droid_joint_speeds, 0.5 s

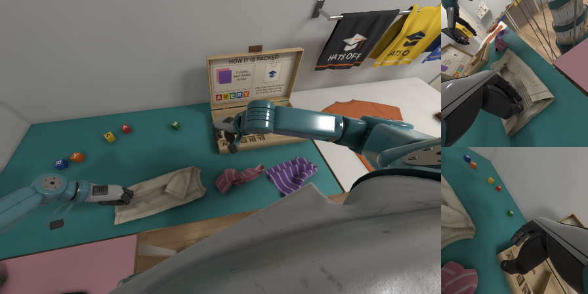R joints 33 53 -51 128 29 -72 49, 416 -198 943, 1 0 -100, 97 24 1, 47, tips 15 16 124, 21 78 125, 4 77 125. L joints 61 42 -94 71 119 -49 -91, 430 214 796, 0 0 -100, 12 99 0, 5, tips 16 -37 124, 21 -57 125, 4 -57 124. Torso joints 379. Base. Head -26 56. Camera 109 -32 1424, 50 -25 -83, -44 -90 0

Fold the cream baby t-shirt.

[0.00, 0.00, 0.00, 0.00, 0.00, 0.00, 0.00, 0.51, 0.000, 0.000, 0.000, 0.000, 0.000, 0.000, 0.000, 0.000, 0.000, 0.00, 0.03, 0.03, 0.00, 0.04, -0.05, -0.03, 0.76, 0.000, 0.007, -0.001, 0.000, -0.008, -0.001, 0.000, -0.011, -0.001, 0.000, 0.000, 0.000, 0.000, 0.00, 0.00]
